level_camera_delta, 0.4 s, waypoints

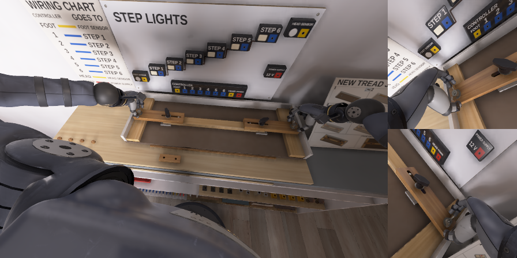R 443 505 367, 0 100 0, -25 0 97, 44, tips 15 17 124, 23 76 125, 6 76 125, -10 40 66, -22 39 59. L -257 504 444, 0 100 0, -3 0 -100, 45, tips 15 -17 124, 24 -77 125, 6 -76 125, -10 -41 66, -22 -39 59. Base. Head 26 56. Camera 1469, 0 83 56, 100 0 0

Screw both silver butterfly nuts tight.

R500500500500426500489t500505500i500493500m500494500r500500499l500500500 L500500500499424500490t500495500i500506500m500506500r500500500l501500500 B500500500 E499500
